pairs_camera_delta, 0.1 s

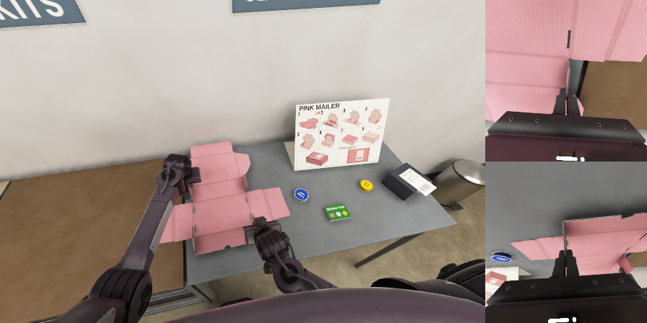R 49 224 720, -13 4 99, -98 16 -13, 2. L -219 97 838, -6 42 91, -98 16 -14, 3. Base. Head -12 50. Camera 772, 0 -63 -77

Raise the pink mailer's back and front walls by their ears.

R: position x=-3 y=-12 z=+5 rotation rx=-9.1 ry=+1.5 rz=-1.3 grip=+1 | L: position x=+3 y=+2 z=-10 rotation rx=+6.5 ry=-0.6 rz=+0.8 grip=+1 | base forward=+0 left=+0 turn_left=+0.0
